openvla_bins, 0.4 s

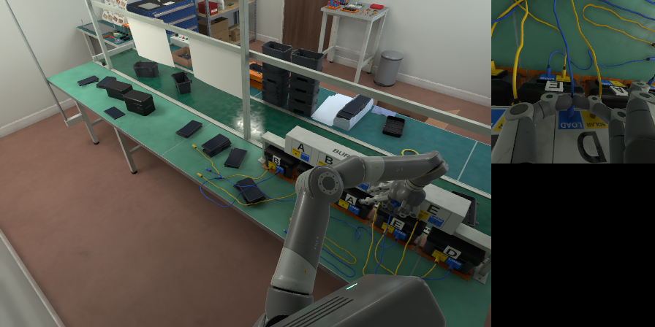R 562 178 1162, -2 61 79, -82 -46 33, 0, tips 0 -14 159, 30 109 170, 0 8 161, -30 105 171. Base. Camera 1868, -3 -74 -68

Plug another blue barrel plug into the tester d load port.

132 122 132 128 128 128 0 128 130 127 128 128 128 128 126 126 128 128 128 128 128 128
